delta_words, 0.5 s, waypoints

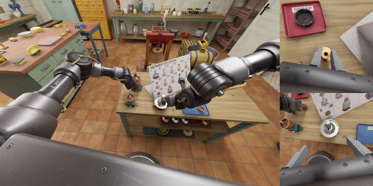R 171 443 301, -12 87 49, 97 0 23, 110. L -16 614 558, 22 82 52, 92 0 -38, 24. Base. Camera 646, 0 77 63, 100 0 0

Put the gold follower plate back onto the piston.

R right 0 L left 1 up 52 near 3 tipaway 0 close 23 B500500500
